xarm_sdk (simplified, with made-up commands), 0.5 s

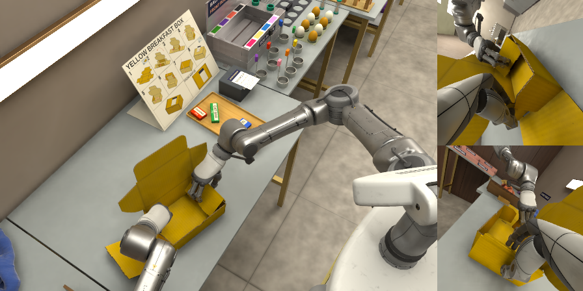R 591 -48 858, 1 15 -99, 14 98 15, 41, tips 14 22 134, 25 80 135, 7 80 135, -11 44 67. L 641 135 851, 50 -4 -87, -7 99 -9, 0, tips 18 -42 122, 20 -55 123, 7 -49 67, -11 -47 60. Base. Camera 108 433 1969, 41 -47 -78, -75 -66 0
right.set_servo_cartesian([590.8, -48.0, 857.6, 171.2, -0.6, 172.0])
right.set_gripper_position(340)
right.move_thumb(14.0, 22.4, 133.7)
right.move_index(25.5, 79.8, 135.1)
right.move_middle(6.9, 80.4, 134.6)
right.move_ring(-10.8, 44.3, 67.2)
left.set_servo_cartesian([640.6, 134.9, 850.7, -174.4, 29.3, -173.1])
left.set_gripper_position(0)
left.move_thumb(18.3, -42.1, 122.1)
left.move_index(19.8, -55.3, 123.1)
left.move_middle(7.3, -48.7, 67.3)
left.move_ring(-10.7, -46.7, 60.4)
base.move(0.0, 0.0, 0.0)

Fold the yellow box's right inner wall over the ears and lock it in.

right.set_servo_cartesian([590.0, -52.2, 857.5, 174.6, -0.2, 172.0])
right.set_gripper_position(120)
right.move_thumb(13.8, 39.6, 130.8)
right.move_index(24.9, 68.5, 133.6)
right.move_middle(7.0, 69.9, 133.1)
right.move_ring(-10.7, 45.0, 65.6)
left.set_servo_cartesian([640.8, 134.7, 850.3, -174.3, 29.4, -173.1])
left.move_thumb(20.3, -63.0, 112.0)
left.move_index(23.7, -36.8, 111.0)
left.move_ring(-10.7, -46.8, 60.5)
base.move(0.0, 0.1, 0.0)
